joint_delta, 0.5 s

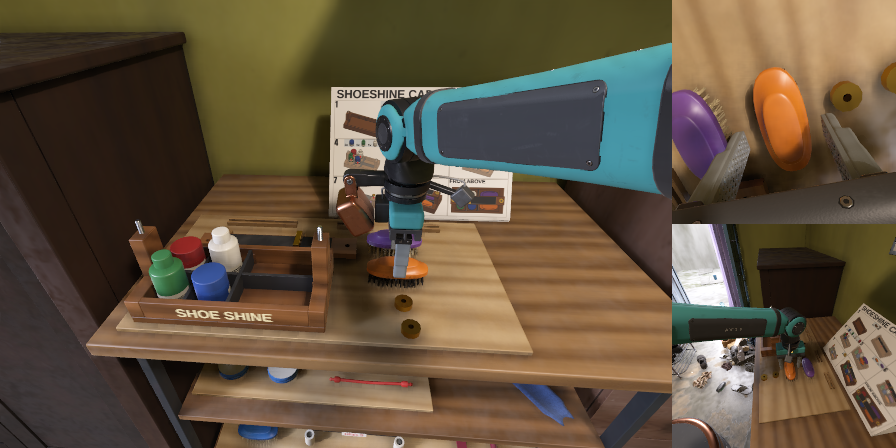R joints -41 9 99 0 72 -66, 569 448 865, 0 0 -100, -95 -30 0, 66. Camera 98 366 1245, 77 32 -55, 38 -92 -1

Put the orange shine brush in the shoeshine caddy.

R501501513503480498460
